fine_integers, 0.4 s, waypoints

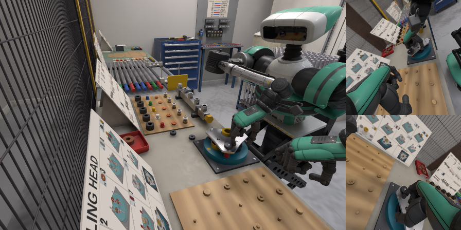R 402 176 83, 0 0 -100, 98 -21 0, 26, tips 15 17 124, 15 72 125, 7 44 74, -10 40 66, -21 39 59. L 416 390 144, -1 0 -100, -49 87 1, 24, tips 17 -20 107, 17 -74 108, 7 -43 74, -10 -40 66, -21 -39 59. Base. Camera 807 591 480, -29 -83 -48, -95 32 1
40159,17590,8287,24383,19767,-54,2564,1511,1733,12412,1498,7194,12472,666,4400,7389,-969,4017,6606,-2089,3879,5912,41560,38974,14449,8017,-30303,-87,2375,1665,-1980,10665,1653,-7369,10778,654,-4341,7391,-982,-4045,6586,-2088,-3925,5931,0,0,0

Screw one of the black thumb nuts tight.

40717,18950,8217,24333,19838,-68,2909,1514,1720,12411,1599,7894,12572,662,4386,7339,-973,4019,6622,-2147,3888,5892,41656,39105,14346,8027,-30297,-65,2348,1643,-2023,10663,1651,-7372,10773,655,-4345,7360,-987,-4042,6506,-2062,-3935,5930,16,11,0
